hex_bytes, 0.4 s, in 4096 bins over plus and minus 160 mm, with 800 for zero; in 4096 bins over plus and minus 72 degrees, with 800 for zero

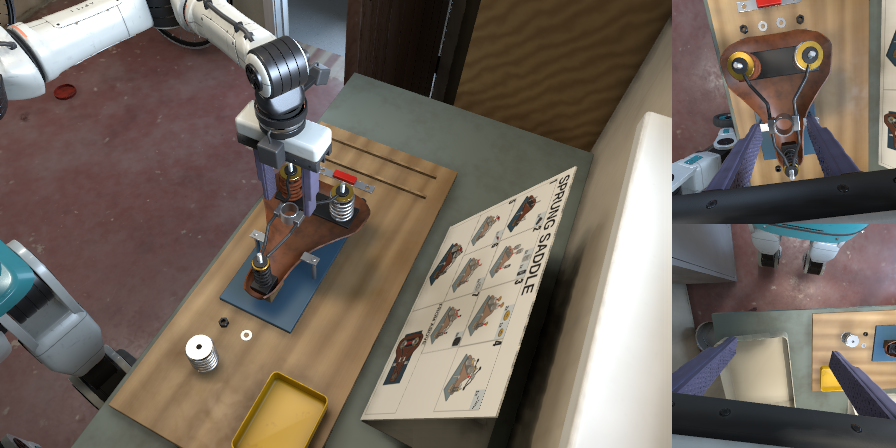R -385 481 162, 0 100 0, 61 0 79, 128. L -60 678 535, 1 100 1, 89 -1 -45, 62. Base. Camera 870, 2 81 58, 100 -2 0

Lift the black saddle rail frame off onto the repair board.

8008008008008008000007E17FF81E800800800842800800800
